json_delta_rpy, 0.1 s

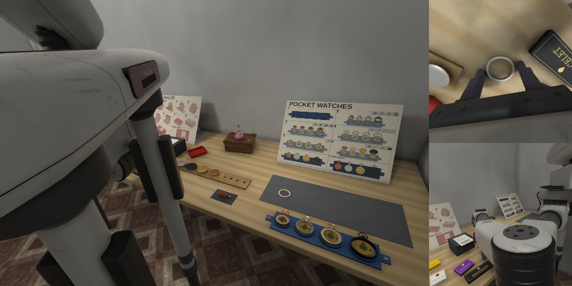R 579 8 15, 0 0 -100, -18 98 0, 63. Base. Camera -292 -298 548, 89 1 -45, -5 -99 -11

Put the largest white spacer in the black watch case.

{"arm": {"grip": 0.45}}
